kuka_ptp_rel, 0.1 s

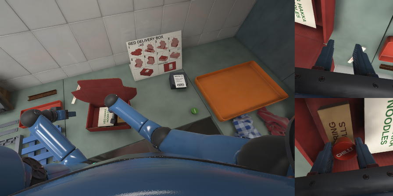R joints -46 25 63 -7 -81 47, 468 149 63, 18 0 -98, 0 100 0, 46. L joints 44 0 111 24 -98 -35, 427 420 160, 42 -16 -89, 0 98 -17, 40. Torso joints 780. Base. Head -5 61. Camera 96 -5 888, 49 -4 -87, -8 -100 0

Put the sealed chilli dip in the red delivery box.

R: PTP_REL {A1 0.09, A2 0.27, A3 -1.07, A4 0.00, A5 0.79, A6 0.01}
R: GRIP(40.8)
L: PTP_REL {A1 -0.02, A2 0.04, A3 -0.07, A4 -0.01, A5 0.02, A6 0.01}
